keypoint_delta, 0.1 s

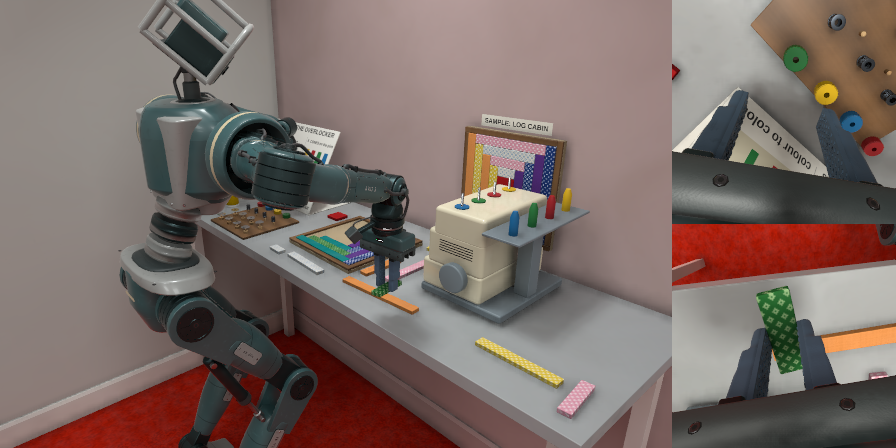R 94 517 973, 0 100 1, -72 0 70, 24. L -169 516 1635, 1 100 -1, -96 1 29, 59. Base. Camera 610, -1 36 93, 100 3 0

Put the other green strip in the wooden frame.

R490503547486500518515500481 L520498494498500492501500508
